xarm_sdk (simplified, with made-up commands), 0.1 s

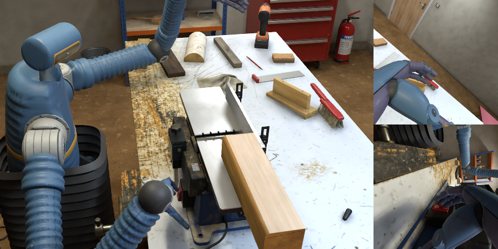R 450 -520 68, 52 17 -84, -21 97 7, 116, tips 15 -27 139, 23 111 142, 6 111 142, -10 112 138. L 758 114 484, 46 -86 -22, -80 -51 33, 116, tips 15 27 139, 23 -111 142, 6 -111 142, -11 -112 137. Camera 317 -1526 1037, 13 83 -55, 99 -16 0
right.set_servo_cartesian([449.8, -519.6, 68.0, 175.4, 33.0, -170.1])
right.set_gripper_position(850)
right.move_thumb(15.0, -27.0, 138.7)
right.move_index(23.0, 110.7, 142.2)
right.move_middle(6.1, 111.1, 142.1)
right.move_ring(-10.2, 111.7, 137.6)
left.set_servo_cartesian([758.1, 113.6, 484.4, 124.0, -66.5, -3.8])
left.set_gripper_position(850)
left.move_thumb(15.1, 26.8, 138.8)
left.move_index(23.1, -110.9, 142.2)
left.move_middle(6.1, -110.8, 142.1)
left.move_ring(-10.5, -111.5, 137.5)

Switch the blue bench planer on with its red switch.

right.set_servo_cartesian([455.2, -519.8, 66.9, 175.2, 32.6, -173.2])
right.move_middle(6.1, 110.9, 142.1)
right.move_ring(-24.9, 105.7, 139.4)
left.set_servo_cartesian([758.9, 113.8, 483.9, 123.8, -66.5, -3.6])
